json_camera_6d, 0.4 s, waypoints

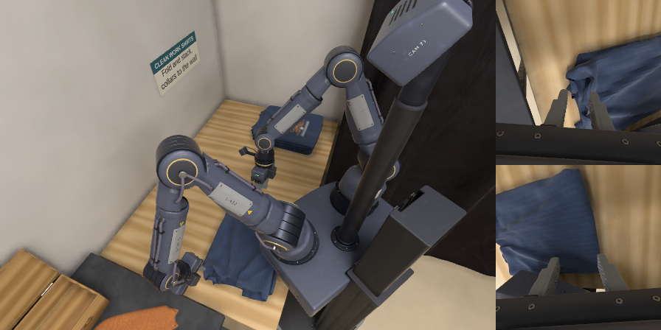R 52 96 1006, -4 83 56, 44 -49 76, 52. L -162 355 866, 25 38 89, 51 -83 21, 29. Base. Camera 980, -5 -67 -74
{"right": {"position": [0.052, 0.096, 1.006], "rotation": [-0.898, -0.274, 0.345, 0.439, -0.487, 0.755], "gripper": 0.052}, "left": {"position": [-0.162, 0.355, 0.866], "rotation": [-0.824, -0.401, 0.401, 0.509, -0.835, 0.211], "gripper": 0.029}, "base": [0.000, 0.000, 0.000]}

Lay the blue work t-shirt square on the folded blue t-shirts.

{"right": {"position": [0.072, 0.128, 1.027], "rotation": [-0.904, -0.062, 0.424, 0.384, -0.554, 0.738], "gripper": 0.052}, "left": {"position": [-0.161, 0.316, 0.895], "rotation": [-0.503, -0.662, 0.555, 0.784, -0.620, -0.030], "gripper": 0.052}, "base": [0.000, 0.000, -0.001]}
